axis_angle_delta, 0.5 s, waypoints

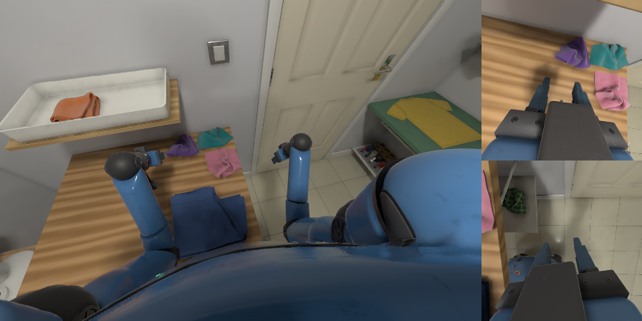R 486 -321 834, 33 5 -94, 17 -99 1, 47. L 532 220 984, 65 0 -76, 0 -100 0, 46. Base. Camera 98 -18 1510, 53 -14 -84, -26 -97 0

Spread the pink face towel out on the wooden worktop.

right position: 0.2 2.3 1.0; rotation: -0.31 -0.09 0.95 5.7
left position: -0.1 -2.7 -1.6; rotation: 0.47 0.25 -0.84 6.6
base: 0.0 0.0 0.0
